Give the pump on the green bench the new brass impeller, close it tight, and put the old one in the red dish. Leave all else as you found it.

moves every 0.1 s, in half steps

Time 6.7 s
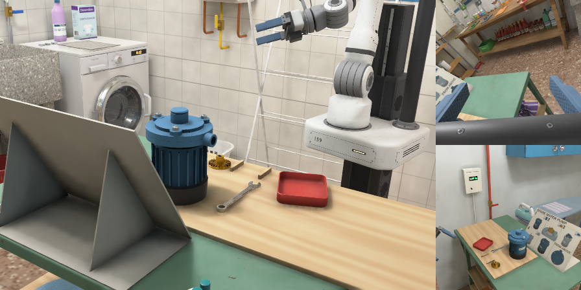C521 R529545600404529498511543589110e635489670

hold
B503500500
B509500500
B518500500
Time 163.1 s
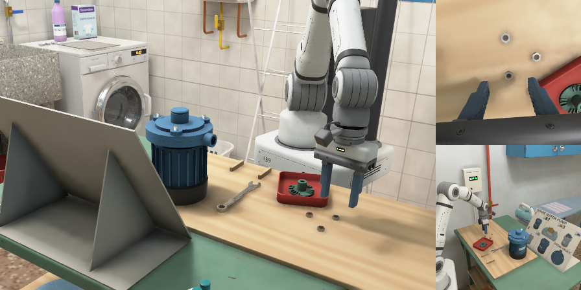C521 R563610465499600499425500566052e566500544

hold
R499500502500500500500
R500500500
R500504500500500500474
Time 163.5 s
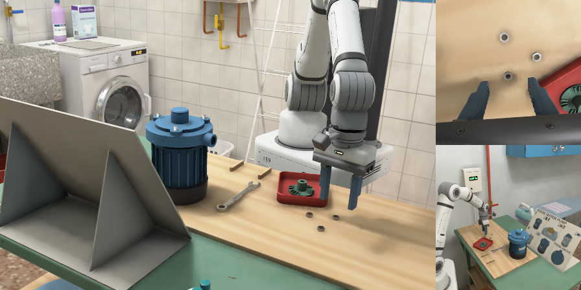C521 R563611466500600500425500566052e566501543

R500518500
R500538500
R500544500
R500536500
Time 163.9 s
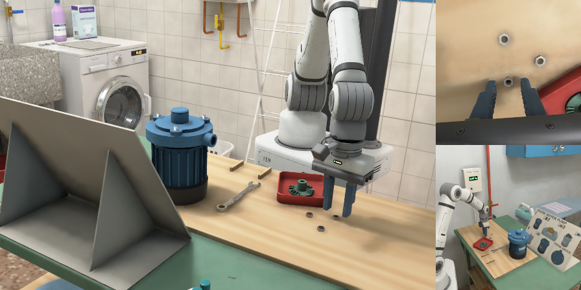C521 R563616466500600500425500566033e566503540

R500520500
hold
hold
hold
hold
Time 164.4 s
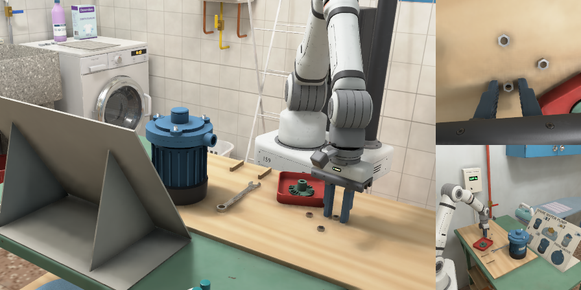C521 R563620466500600500425500566026e566504539

hold
R500498500500500500474
hold
hold
hold
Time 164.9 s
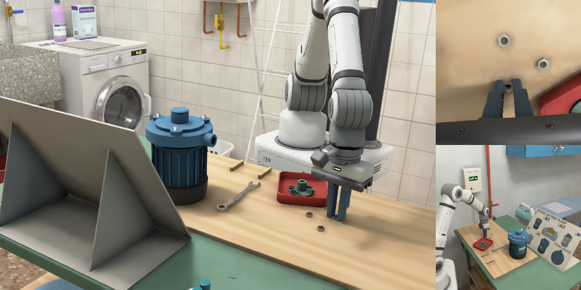C521 R563619465500600500425500566012e566504539

hold
hold
R500488500
R500462500500502500500
R495434504500506500500
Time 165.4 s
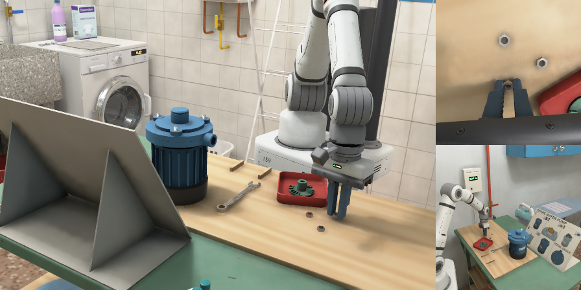C521 R563616465500600500425500566012e566503541

R486412507500510500500
R465408513500516500500
R441414521501522498500
R421428529503526499500
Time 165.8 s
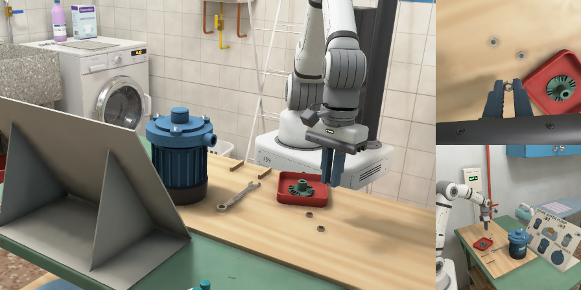C521 R556599468500600500433500574012e564497550

R411438533502526501500
R408444535502528501500
R406448537500530500500
R405450535500530500500
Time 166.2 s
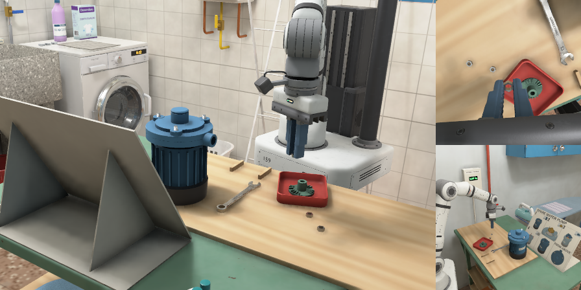C521 R538587475501600500448500586012e558493558

R405452535501530503500
R405452535502530501500
R404452537502530501500
R405452535500530500500
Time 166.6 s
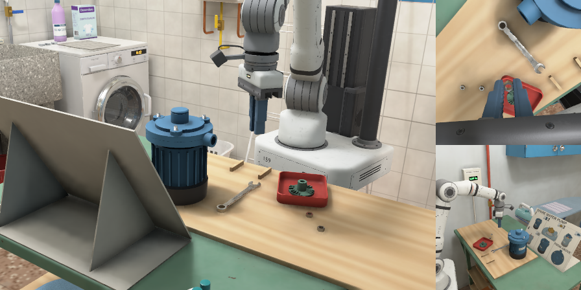C521 R519577482501600500468500595012e553492563

R405452535499530502500
R405452535502530501500
R402452536502530501500
R402454536502530501500
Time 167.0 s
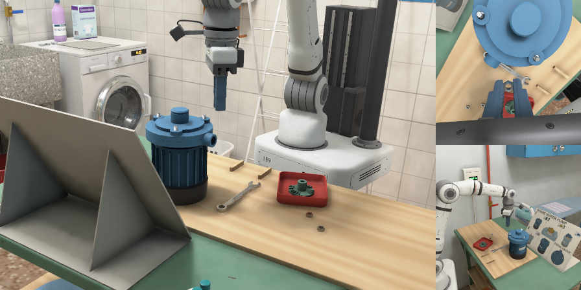C521 R499567489500600500488500599012e548492566

R404456537500530500500
R402460536500528500500
R399464537502528501500
R409486533502526501500
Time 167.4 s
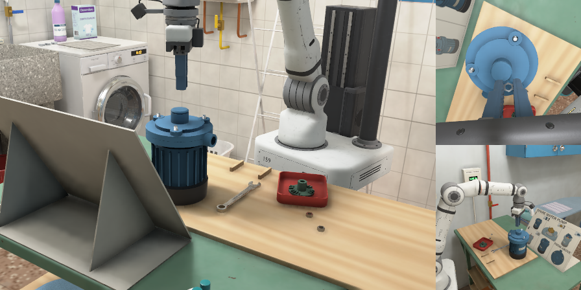C521 R479559496501600500509500600012e540494565

R429522528500522500500
R455550518499516502500
R480554508501510503500
R496540502502506501500
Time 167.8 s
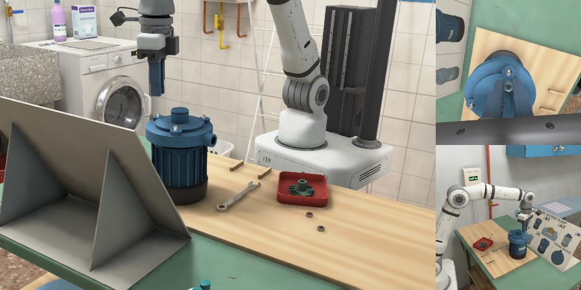C521 R468566500500600500521500598012e534497564

R501520498500502500500
hold
hold
hold
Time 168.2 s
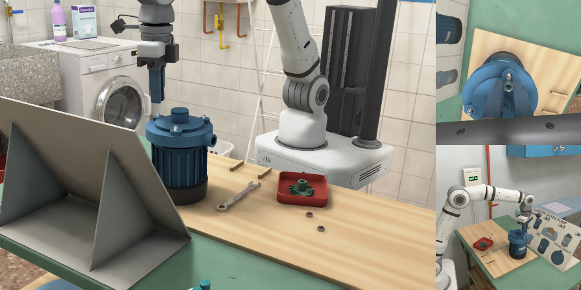C521 R468569500500600500522500598012e534497564

R502518501
R502534501
R502538501
R500526500
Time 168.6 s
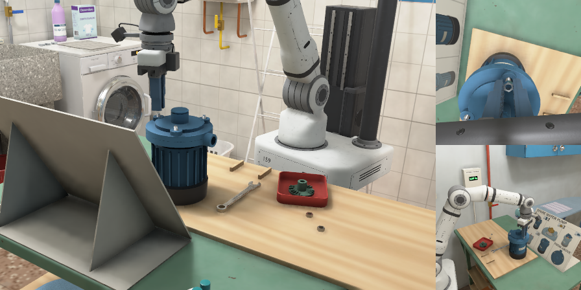C521 R468574500500600500522500598012e533497564

hold
hold
hold
R502500501500548500500
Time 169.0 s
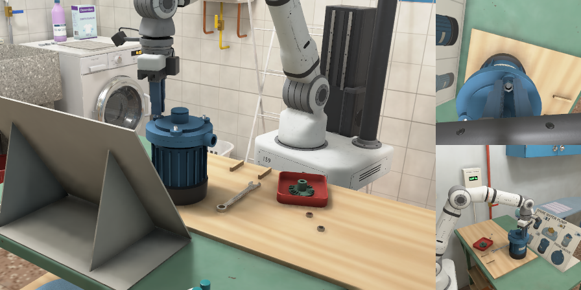C521 R468575500500600500522500598012e533498563

R502502501500594500500
R500502500500620500500
R500502500500622500500
R500502500500622500500
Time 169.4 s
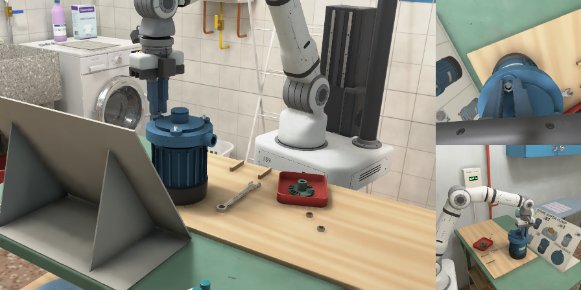C521 R468575500500600500581500558012e533497564

R500502500501622498500
R500502500501622498500
R500502500500622500500
R500500500500622500500
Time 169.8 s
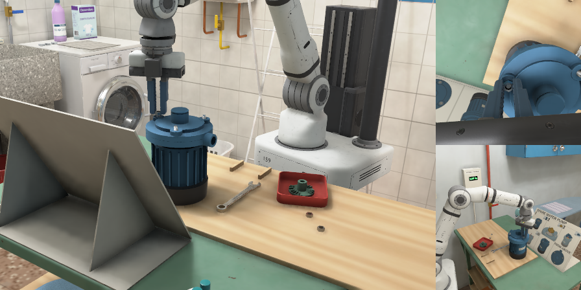C521 R468575500500600500597500477012e533497564

R500502500500620500500
R500502500500620500500
R500502500500622500500
R500502500500622500500
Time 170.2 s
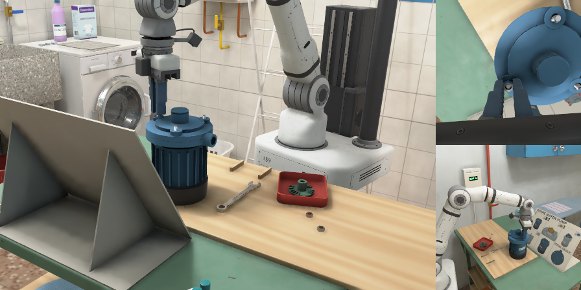C521 R468575500500600500548500412012e534497564

R500502500500622500500
R500502500500622500500
R500502500500622500500
R500502500500622500500
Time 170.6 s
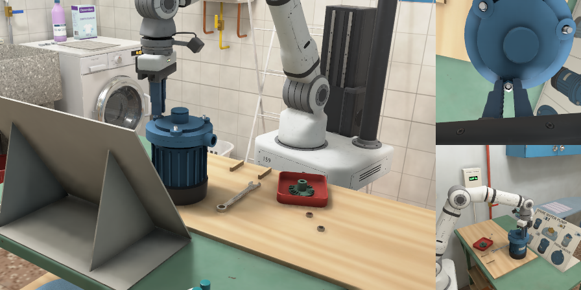C521 R468575500499600500465500406012e534497564

R499502502500622500500
R499502502500620500500
R499500502500620500500
R499500502500622500500
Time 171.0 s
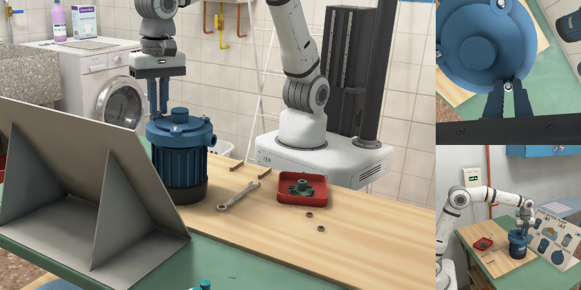C521 R468576500500600500411500454012e533497564

R499500502500622500500
R499500502500622500500
R499500502500614500500
R502500501500574500500
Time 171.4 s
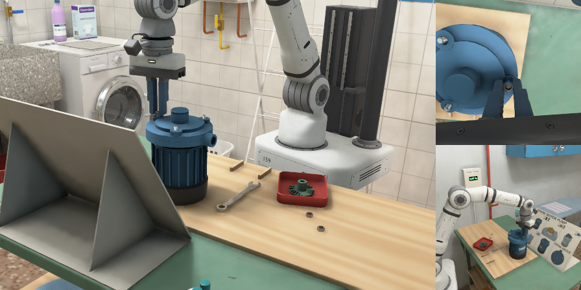C521 R468576500500600500410500545012e533497564

R502500501500530500500
hold
hold
R502500501501500498510
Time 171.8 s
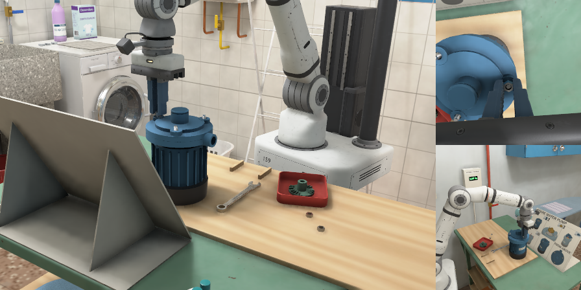C521 R468576500500600500417500556012e534497564

R502500501501500498509
hold
hold
R500500500500492500500
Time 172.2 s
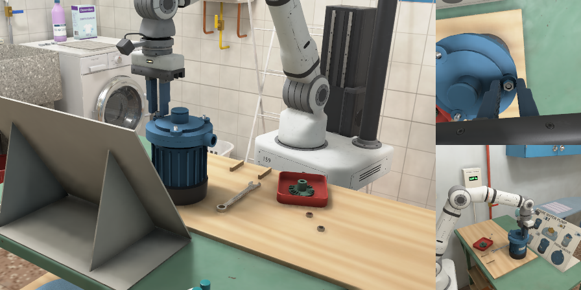C521 R468576500500600500417500556021e533498563

R498500499500452500500
R500500500499406502500
R500498500499380502500
R500498500500376500500
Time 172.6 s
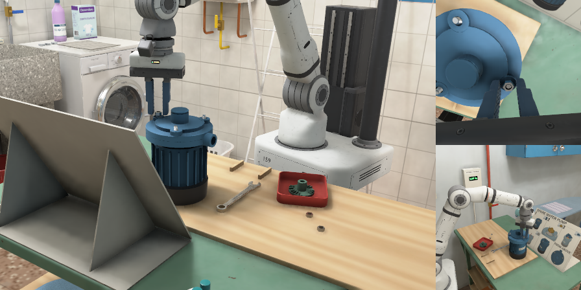C521 R468576500499600500400499496021e534497564

R500500500500376500500
R500500500500374500500
R502498501500374500500
R500498500500374500500
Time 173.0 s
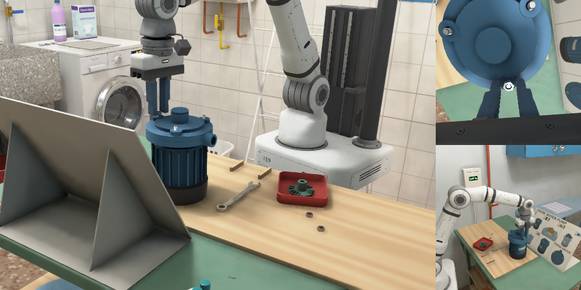C521 R468575500499600500439499421021e534497564

R500500500501376498500
R500500500500376500500
R500500500500376500500
R500500500500374500500
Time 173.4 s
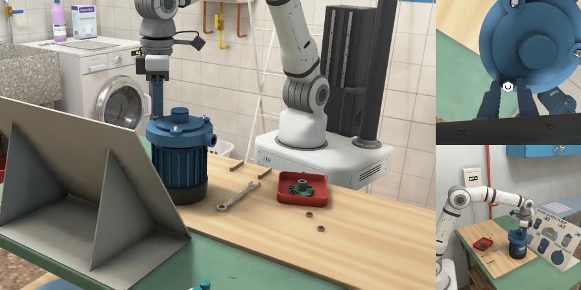C521 R468576500500600500521500402021e534497564

R500500500500374500500
R500500500500374500500
R501500503500376500500
R502500501500376500500
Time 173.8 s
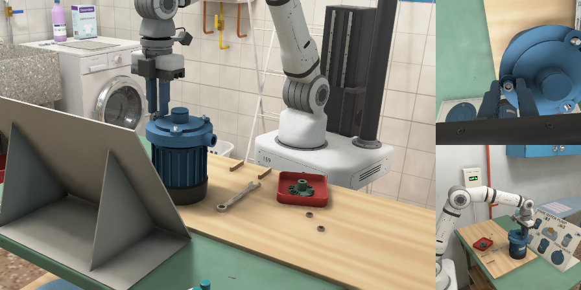C521 R468576500500600500589500453021e533497564

R500500500500376500500
R500498500500374500500
R500500500500374500500
R500500500500374500500
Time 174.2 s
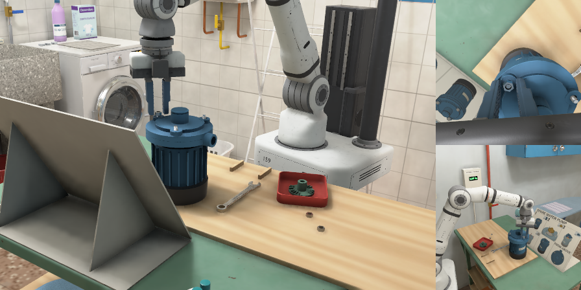C521 R468576500500600500592500538021e533497564

R500500500500376500500
R500498500500376500500
R500498500500374500500
R500500500500382500500
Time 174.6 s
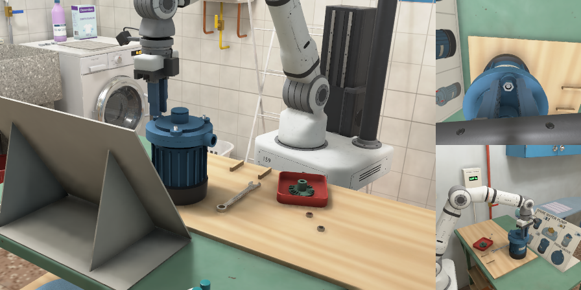C521 R468576500500600500530500595021e533498563

R500500500500424500500
R500500500500468500500
hold
hold
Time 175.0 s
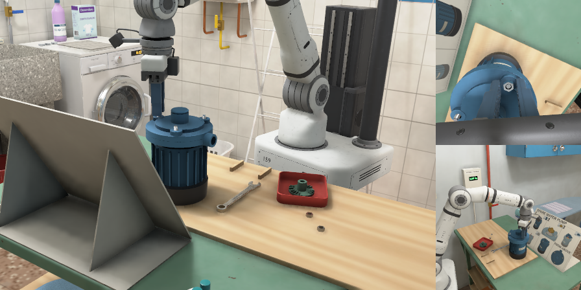C521 R468576500500600501507499600021e533498563

R500500500500502500479
hold
hold
hold
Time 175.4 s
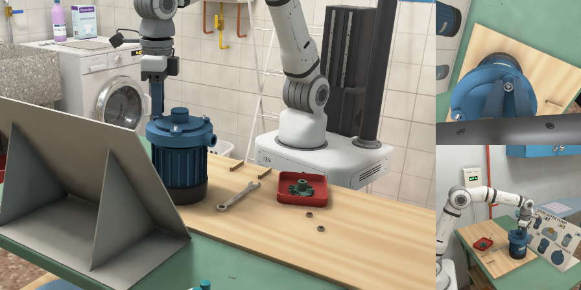C521 R468576500500600501508499600012e533498563

hold
hold
R500500500500508500500
R500500500500548500500
R500500500500592500500
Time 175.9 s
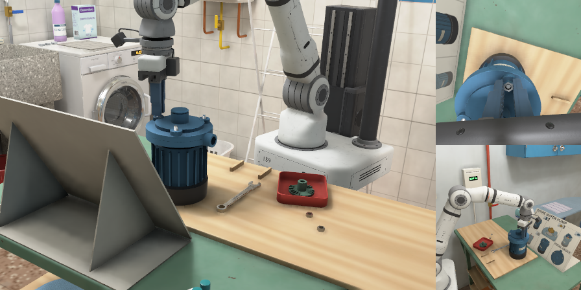C521 R468576500500600501528499596012e533498563

R500500500500618500500
R500500500500624500500
R500500500500626500500
R500500500500626500500
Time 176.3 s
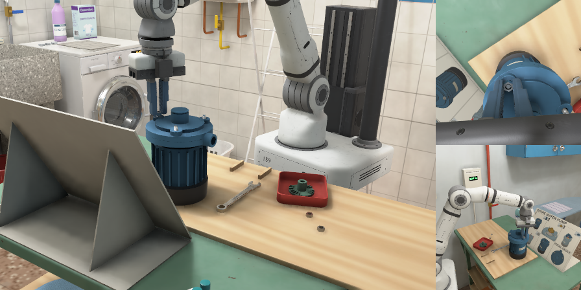C521 R468576500500600500586500550012e533498563

R500500500500624500500
R500500500502624501500
R500500500501626498500
R500500500500626500500
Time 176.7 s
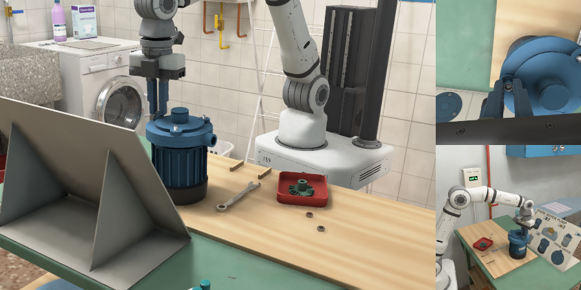C521 R468576500500600500590500456012e533498563

R500500500500626500500
R500500500500624500500
R500500500500624500500
R500500500500624500500
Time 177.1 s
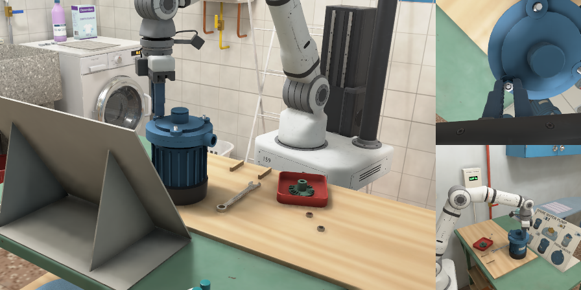C521 R468576500500600500525500403012e533497564

R500500500500626500500
R500500500500626500500
R500500500500626500500
R500500500500626500500
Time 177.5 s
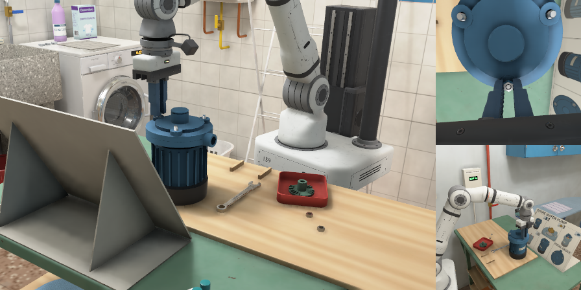C521 R468576500500600500441500419012e533497563

R500500500500624500500
R500500500500624500500
R500500500500626500500
R500500500500626500500
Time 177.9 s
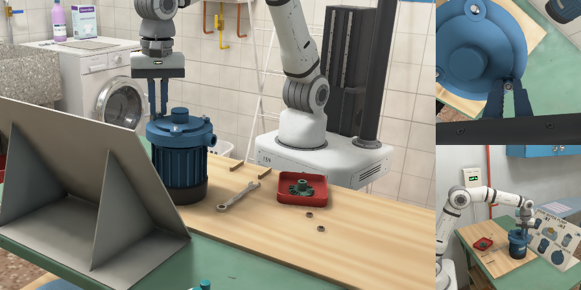C521 R468576500500600500402500482012e533498563

R500500500500624500500
R500500500500616500500
R500500500500578500500
hold
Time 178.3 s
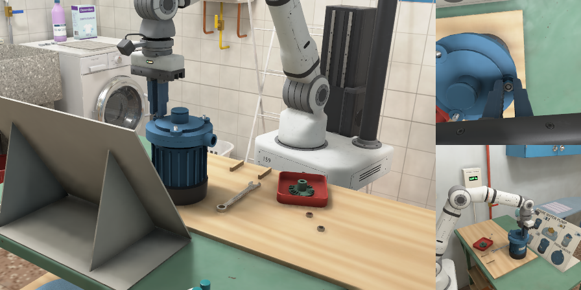C521 R468576500500600500417500556012e533498563

hold
hold
R500500500500500500510
R500500500500500500509
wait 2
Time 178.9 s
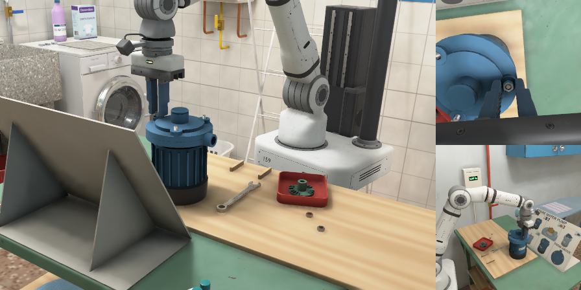C521 R468576500500600500417500556021e533498563

hold
hold
R500498500500474500500
R500498500500428500500
